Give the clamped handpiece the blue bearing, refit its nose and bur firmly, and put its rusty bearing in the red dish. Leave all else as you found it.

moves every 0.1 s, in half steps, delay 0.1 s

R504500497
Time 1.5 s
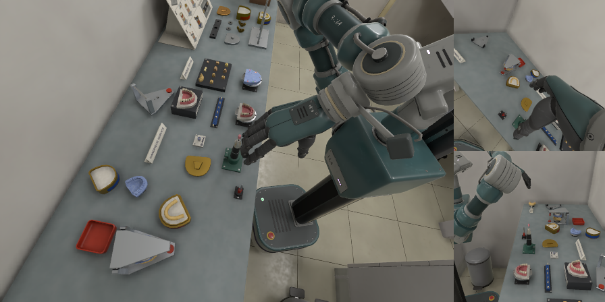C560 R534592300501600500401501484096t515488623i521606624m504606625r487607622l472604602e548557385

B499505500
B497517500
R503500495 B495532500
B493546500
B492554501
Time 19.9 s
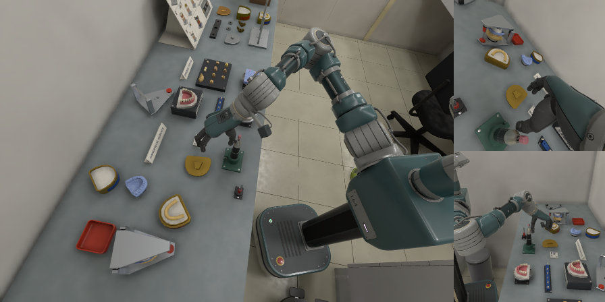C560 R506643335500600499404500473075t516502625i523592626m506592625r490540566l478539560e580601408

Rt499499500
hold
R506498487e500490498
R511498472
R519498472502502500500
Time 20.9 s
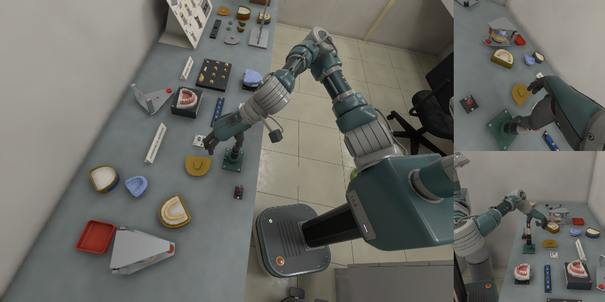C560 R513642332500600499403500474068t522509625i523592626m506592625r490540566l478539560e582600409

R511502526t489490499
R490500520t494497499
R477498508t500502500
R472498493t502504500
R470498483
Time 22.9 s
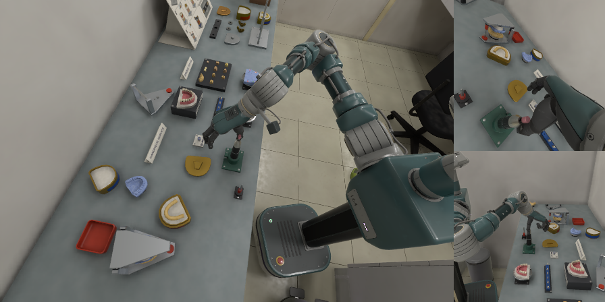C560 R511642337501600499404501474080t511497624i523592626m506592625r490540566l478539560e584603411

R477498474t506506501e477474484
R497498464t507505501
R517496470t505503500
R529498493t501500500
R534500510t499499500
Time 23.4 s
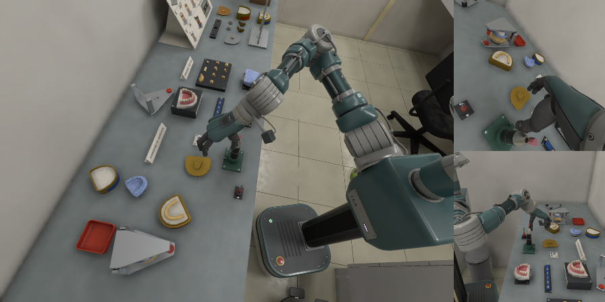C560 R509642330501600499404500473074t517503625i523592626m506592625r490540566l478539560e578598407

R534500518t497497500
R533502522t495491499
R527502525t491488499
R513502526t488490498
R492500522t491496499
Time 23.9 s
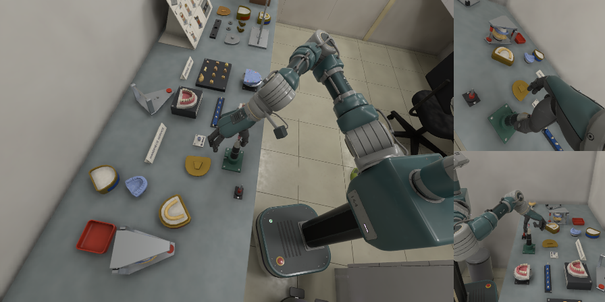C560 R516642336500600499403500474077t516500624i523592626m506592625r490540566l478539560e585603411

R477500508t499501500
R470498493t503503501
R468498484
R468498480
R478498471t505505501e477474484
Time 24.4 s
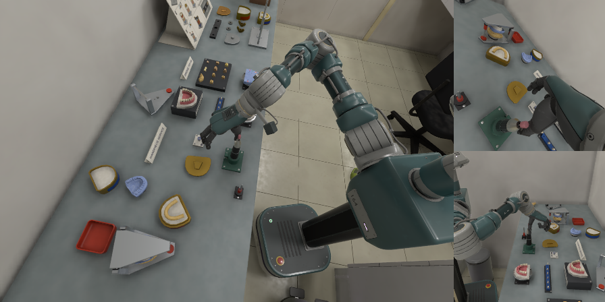C560 R509642337501600499404500473080t510497624i523592626m506592625r490540566l478539560e583602410

R497498462t506505501
R517498470t505502500
R529498493t501500500
R535498512t499499500
R536500518
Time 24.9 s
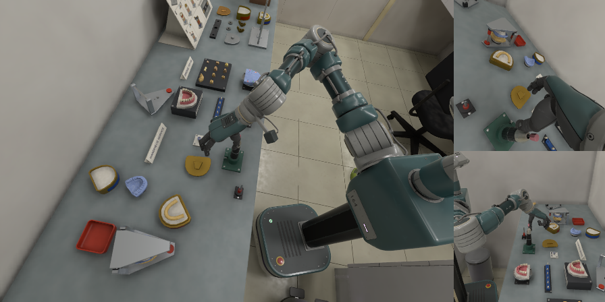C560 R510642331500600499404500473070t518507625i523592626m506592625r490540566l478539560e579598407

R533502522t495491499
R527502525t491487499
R518502521t488489498
Rt491495498
R502500498t499501500
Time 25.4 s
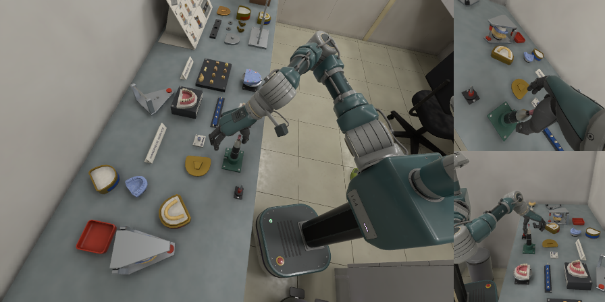C560 R517642337500600499403500474079t512498624i523592626m506592625r490540566l478539560e587605411

R501498496t503503501
Rt503504501
R508498500t502506500i500496500m500495500
R516498501
R523498502t501505500m500495500
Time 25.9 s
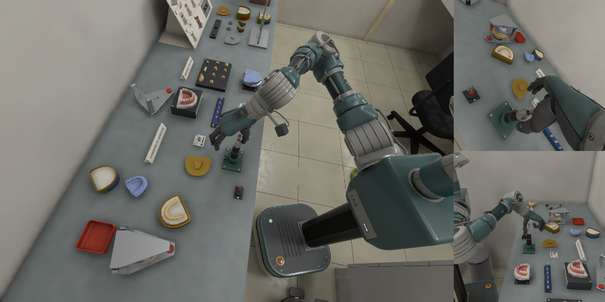C560 R517642336500600499404500474071t515503624i523590626m506589625r490540566l478539560e586605412

R523498502t500505500i501496500m500495500
R520498500t500505500m500495500
R518498499t500505500i500496500m500495500
R514498499t500505500i500496500m500495500
R510498500t500505500i500496500m500495500
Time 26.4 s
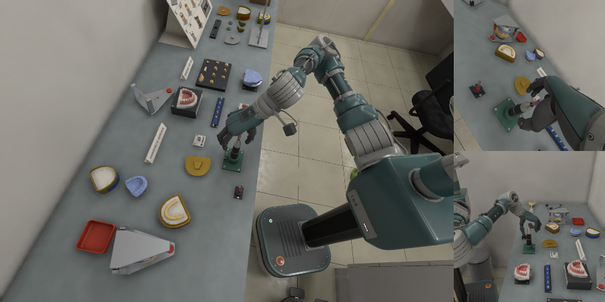C560 R522642337500600499404500474058t515510624i524584626m506582625r490540566l478539560e589608413

Rt500504500i500495500m500495500
Rt500504500i500495500m500495500
Rt500504500i500495500m500495500
Rt500504500i500495500m500495500
Rt500504500i500494500m500495500
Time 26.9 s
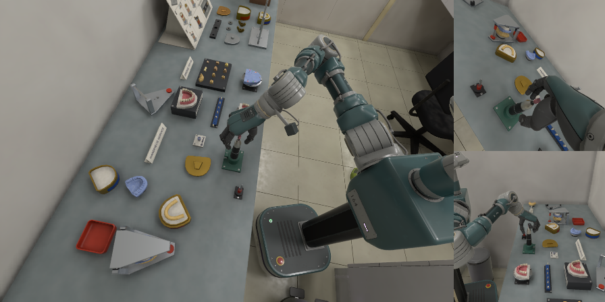C560 R523642337500600499404500474043t515517624i524577626m506573625r490540566l478539560e590608413

Rt500504500i500494500m500495500
Rt500504500i500494500m500495500
Rt500504500i500494500m500495500
Rt500504500i500494500m500495500
Rt500504500i500494500m501495500
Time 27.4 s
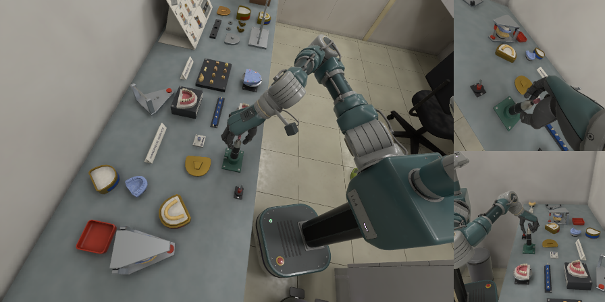C560 R523642337500600499404500474029t515523624i524567626m506565625r490540566l478539560e590608413

Rt500504500i500494500m501495500
Rt500504500i500494500m500495500
Rt500505500i500494500m500499500
Rt500505500i500498499
Rt500501500i499497499m500497499
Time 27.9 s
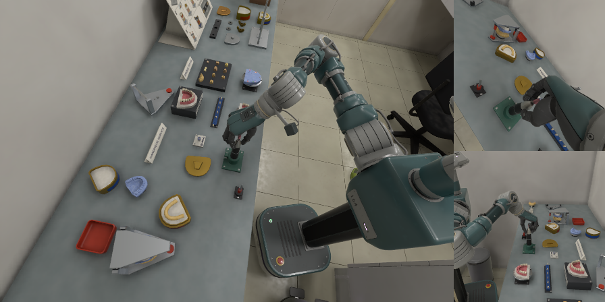C560 R522642337500600499404500474017t515528625i524560626m506561626r490540566l478539560e590608413

Rt501511497i498492497m499492497r500500499l501500499
Rt502521493i497487496m499487495r500500497l501500497
Rt503527489i497484494m499485493
Rr500500497l501500497
Rt502519494i498488496m500490495r500500497l501501497
Rt501517494i498489496
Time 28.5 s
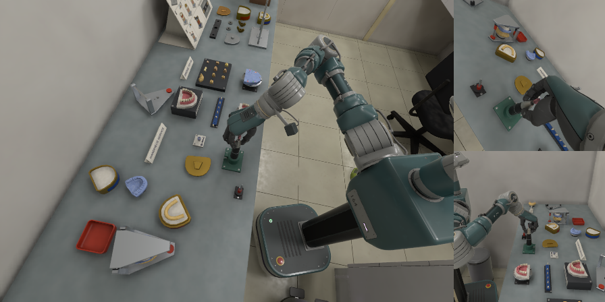C560 R523642337500600499404500474013t515531624i524559626m506559625r490540563l479539557e590608413

Rr500500497l500500498
Rl500500498
Rt502522492i497487495m499488494r500501497l500500498
R504494499t502525491i497486495m499487494l500501498
R504490499t503526490i497485494m499486493
R504488497r499501499l500501499
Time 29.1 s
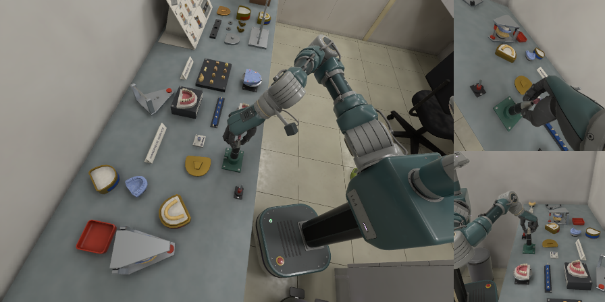C560 R522642337500600499404500474013t515530624i524559626m507559625r490541558l479540552e590608413

R504486497r499501499l500501499
R504484497
R504482497
R504482497
R504482497
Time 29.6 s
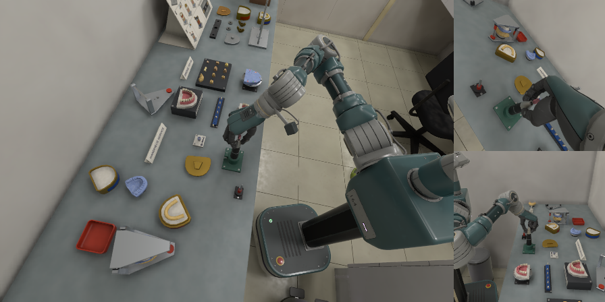C560 R523641337501600499404501474013t515531624i525559626m507560626r490542556l478542551e590608413

R504482497
R504482497
hold
hold
R504484497
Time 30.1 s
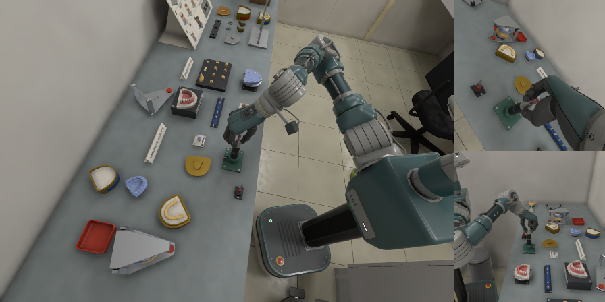C560 R523640337501600499404501474013t515531624i525559626m507560626r490542556l478542551e590608413

R504482497
hold
hold
R502494498t505521492m498483491r500501499
hold
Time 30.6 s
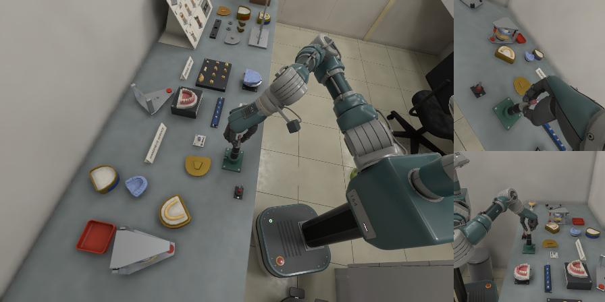C560 R523639337500600499404500474010t514534623i524557625m507560626r490542556l478542551e590607413

R502492500
hold
R504492499
R504492497
R504492497
R504490497
hold
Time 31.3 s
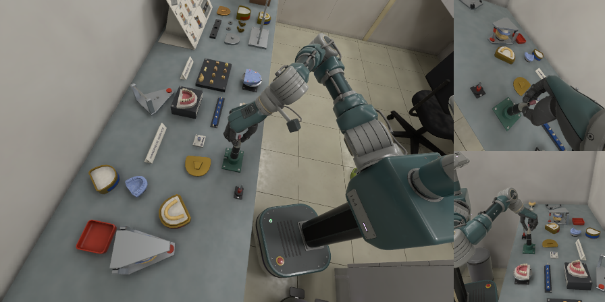C560 R523638337500600499404500474008t515534623i524556625m507559626r490543556l478542551e590607413

Rt504523491i496485494m498482490
R504490497
R502490500
Rm505488494
Rt498518492i498486494m504489494
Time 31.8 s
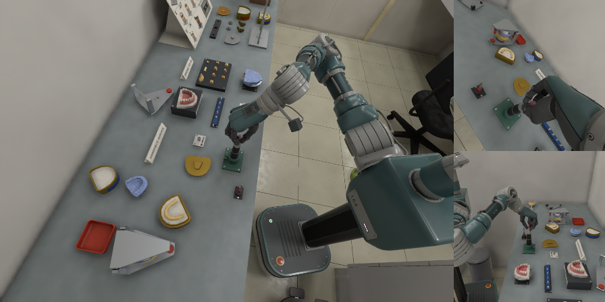C560 R523637337500600499404500473000t520539622i522554625m501553623r490543556l478542551e589607413

R502500498
Rt496520491m500489494
Ri497487495m501490495
hold
hold
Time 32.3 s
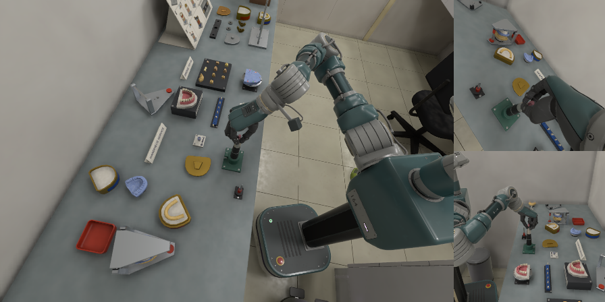C560 R522636337500600500403500474000t522539622i523554625m505553624r490543556l478542551e589606413

hold
hold
R505506495t496516494m499492497
R503506495t497507498i499493498m500497499
Rt499500500i500501500m500501500
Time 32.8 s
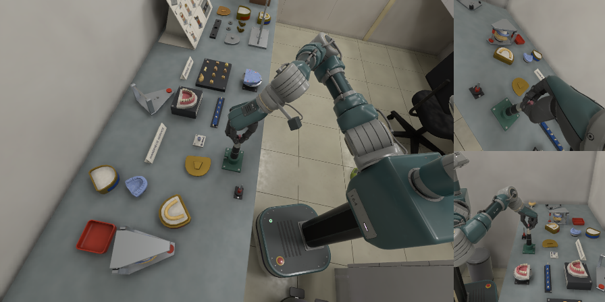C560 R522636338500600499403500474000t525540622i523554626m505549623r490543556l478542551e589606413

R501508496t499499500m501503500
R499510496t499498500i500502500m500504501
R497510494t498498500i500502500m500505501
R497510494t498496500i500504500m501508502
R495512495t493487501i500512499m501521504r500500503l500499504
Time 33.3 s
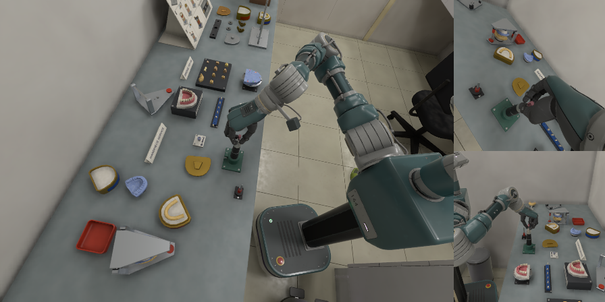C560 R522637337500600499404500474001t526537622i523557626m505548620r490543556l478542551e589606413

R493512495t489478502i500516500m501530505r500499504l500499503
R491510496t487472501i500518500m500528503r500498507l501498506
R493506497t489469499i500518500m500518501r500499504l500499503
R495506497t498481500i500517500m500514501r500501503l500500503
R495506497t502493500i500513499m500510500r500500502l500500502
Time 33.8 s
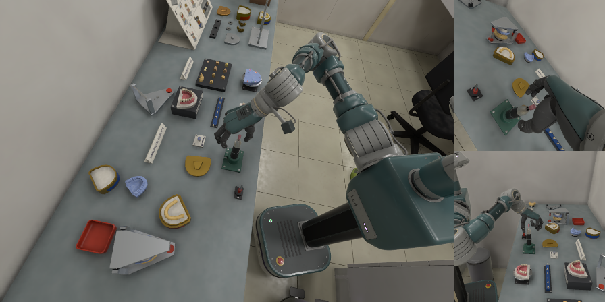C560 R519639337501600499404500474067t512501623i523582626m506584625r490541562l478540557e588606412

R495506497t503503501i500507500r500500502
R493506497i500503500
R491506498r500499501l501500501
R482506503r500499501
R471506509r500499501
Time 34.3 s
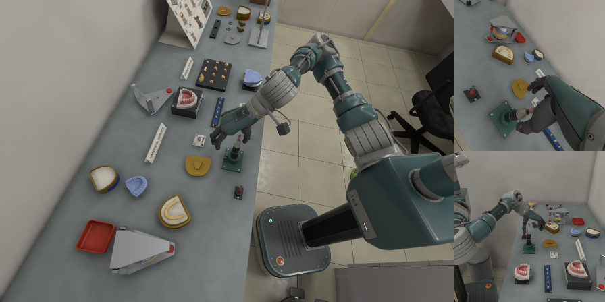C560 R517641336500600499404500474077t515501624i524592626m506592625r490541565l479539559e587605412

R467502500
R469500487r500500501
R469498477
R469496473t504506501
R487496466t507506501
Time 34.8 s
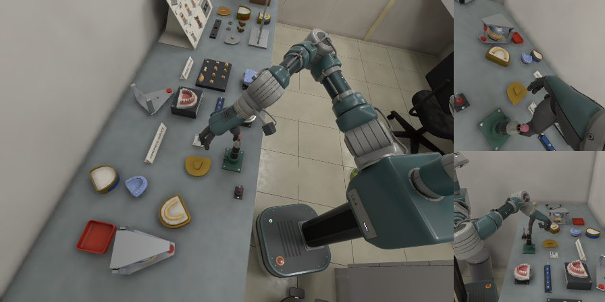C560 R508642336501600499404500473079t510498624i524592626m506593625r490540566l479539559e582602409

R509498464t507504501e486482488
R525498483t501500500e504494499
R533498504
R534500516t498498500
R532502520502500500500
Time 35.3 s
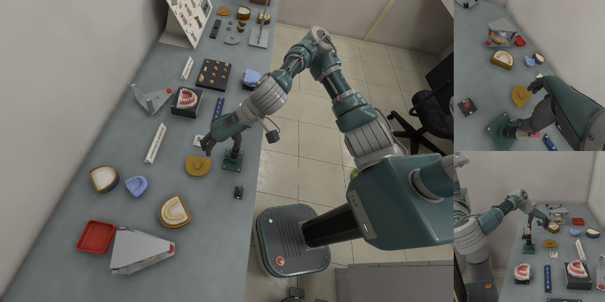C560 R511642331500600499404500474069t519508625i524592626m506593625r490540566l479539559e580599408

R529502523t493490499
R521500527t491490499
R500500524t489494499
R483500517t496499499
R473498499t501502500
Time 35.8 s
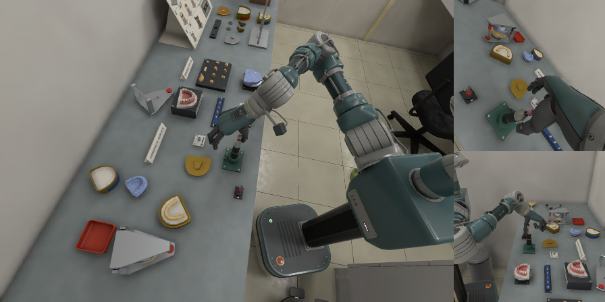C560 R515642338500600499403500474079t512498624i524592626m506593625r490540566l479539559e586605411

R471498485t503503500
R470498479
R471498475t506505501
R487498466t507504501
R509498464t507503501
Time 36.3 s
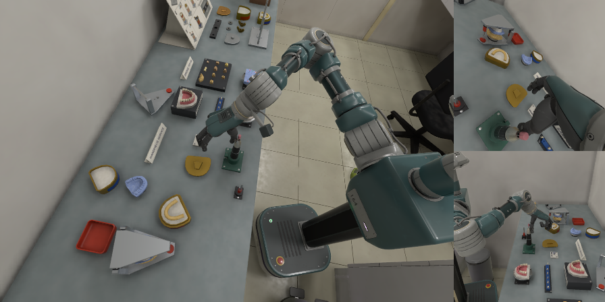C560 R507642333501600500404501473076t515502624i524592626m506593625r490540566l479539559e578600407

R525498483t501500500e507496503
R533498504t499499500
R534500516t498499500
R532500520
R529502525t493492499
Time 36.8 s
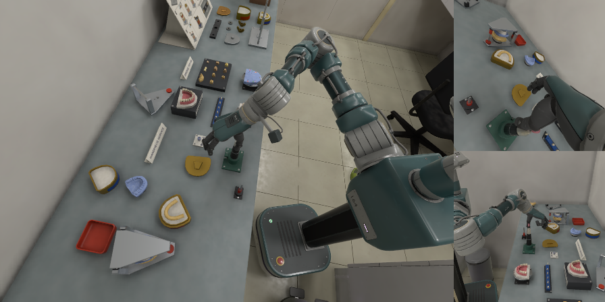C560 R513642332500600500404500474070t521508625i524592626m506593625r490540566l479539559e581600408

R519500527t491492499
R498500523t490496499
R483500515t497499500
R473498499t501502500
R471498485t503502500
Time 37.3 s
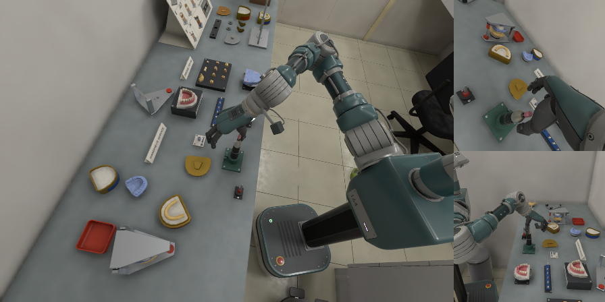C560 R513642338501600500404500474079t512499624i524592626m506593625r490540566l479539559e586605411

R470498479t503503500
R470498479t506505501
R480498481t507504501
Rt505502501
Rt501500500
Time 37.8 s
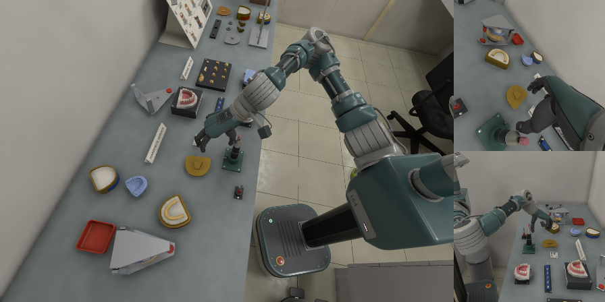C560 R506642334501600500404501473075t516502624i524592626m506593625r490540566l479539559e579600407

Rt499499500
hold
hold
R509498482
R517498470e493486493
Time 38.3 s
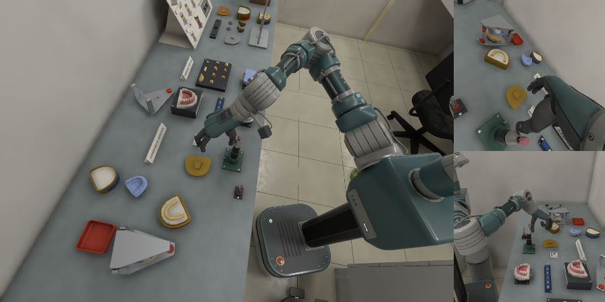C560 R506642334500600500404500474076t515501624i524592626m506593625r490540566l479539559e579600407

R525500481e504496501
R531500500e521510512
R534500516
R535500522t498494499
R531502525t494490499
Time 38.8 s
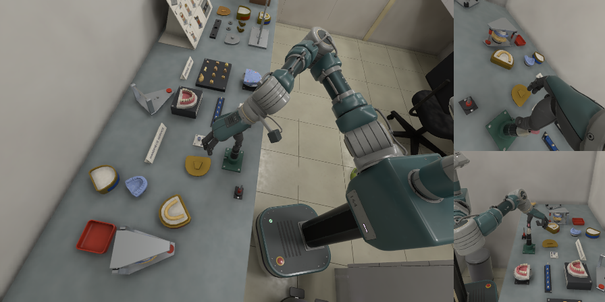C560 R513642332500600500404500474068t522509625i524592626m506593625r490540566l479539559e581600408

R521502527t491490499
R500500524t490495499
R483500515t497500500
R473498499t501502500
R471498485t502503501
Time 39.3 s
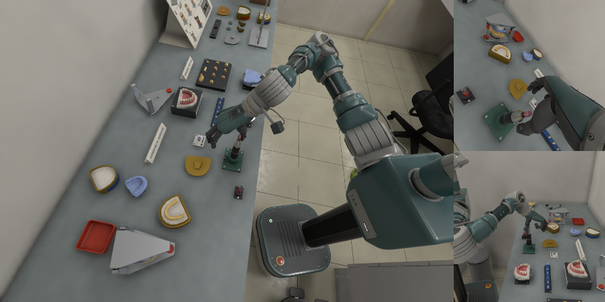C560 R513642338500600500403500474079t513499624i524592626m506593625r490540566l479539559e586605411

R470498479
R469498475t505506501
R487498466t507506501
R509498464t507504500
R525498483t501500500
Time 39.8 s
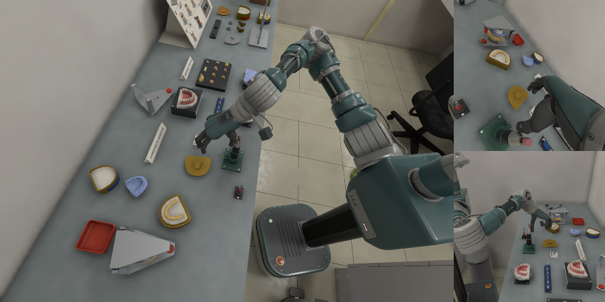C560 R507642332501600500404501473075t515502624i524592626m506593625r490540566l479539559e578599407

R531500504
R534500516t498498500
R532500520
R529502525t493490499
R521500527t491490499
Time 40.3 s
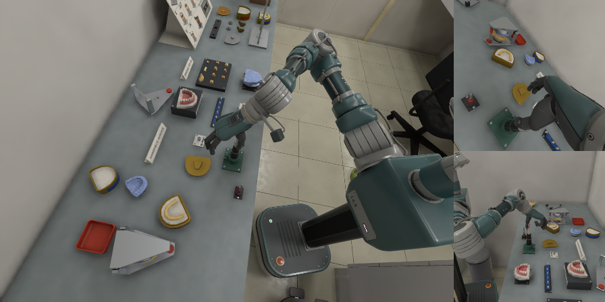C560 R514642333500600500404500474072t522506625i524592626m506593625r490540566l479539559e582602409

R500500524t489495499
R483500515t496499500
R473500499t501502500e491484494
R471498485t503503500
R470496479
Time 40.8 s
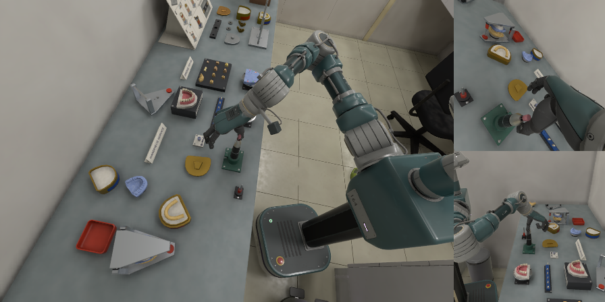C560 R512642337501600500404501474080t511498624i524592626m506593625r490540566l479539559e585604411

R471498475t505505501
R487498466t507504501
R508498466t506502501
R525498483t501500500
R533500502t499499500
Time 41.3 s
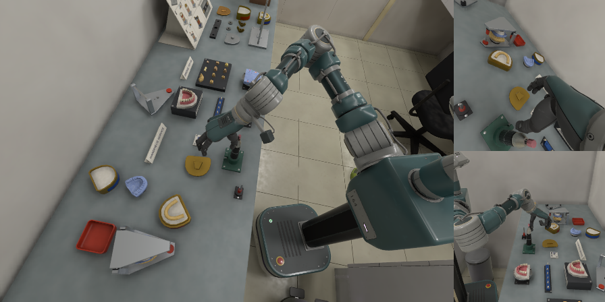C560 R508642330501600500404501473075t517503625i524592626m506593625r490540566l479539559e578598406

R534500516
R530500521t496497500
R527502524
R517500525t492498499
R500500522t494501499
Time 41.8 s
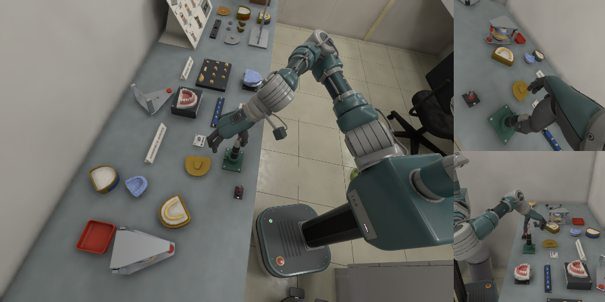C560 R516642335500600500403500474078t516500625i524592626m506593625r490540566l479539559e584603410

R485498515t499501500
R473498499t501501500
R471498485
R470498479t502501501
R471498475t506503501e477474486
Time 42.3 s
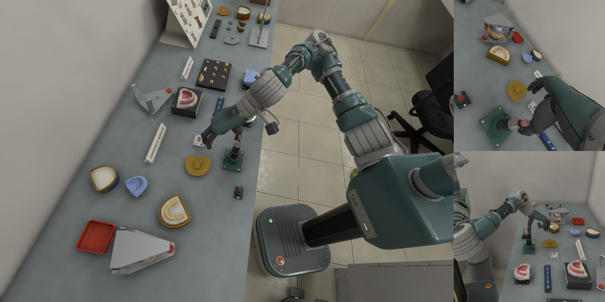C560 R510642337501600500404501473078t510500623i524592626m506593625r490540566l479539559e583603410

R488498468t507502501
R510498466
R525500483t500499500
R533500502
R534500516
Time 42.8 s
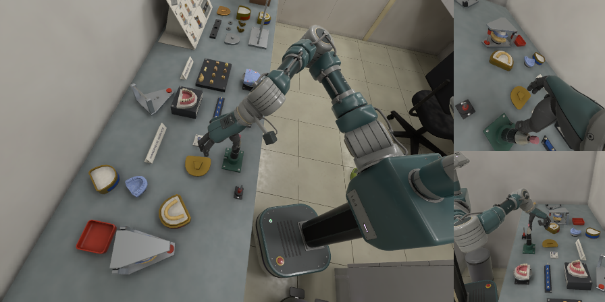C560 R510642330500600500404500473075t517503625i524592626m506593625r490540566l479539559e578598407

R532500520t496498499
R527500524t493497499
R519500523t492499499
R510500512t494501500
Rt499501500
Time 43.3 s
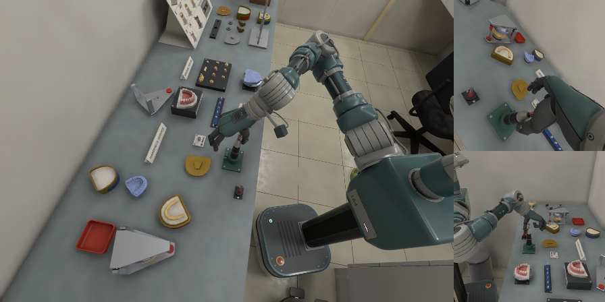C560 R516642336500600500403500474077t514500624i524592626m506593625r490540566l479539559e585604411

Rt502501501
hold
Rt502504500i500498500m500497500
R511498502i500496500m500495500
R521498502t500503500i500496500m500495500
